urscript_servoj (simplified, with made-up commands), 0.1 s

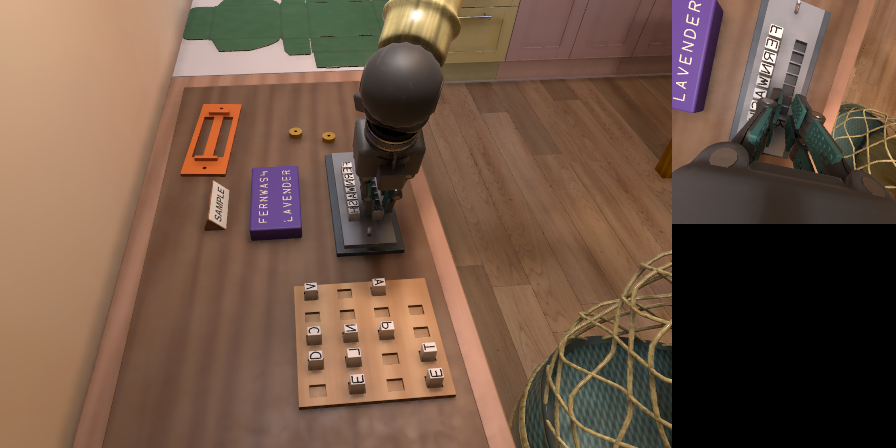R joints 120 10 54 106 -74 -74 -22, 660 33 60, 8 -33 -94, -97 -25 0, 15. Torso joints 526. Camera 630 606 555, 11 -71 -70, -99 -16 1
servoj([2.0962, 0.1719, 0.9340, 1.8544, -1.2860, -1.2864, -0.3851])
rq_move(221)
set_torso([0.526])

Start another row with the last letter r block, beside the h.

servoj([2.0964, 0.1724, 0.9335, 1.8554, -1.2861, -1.2858, -0.3846])
rq_move(198)
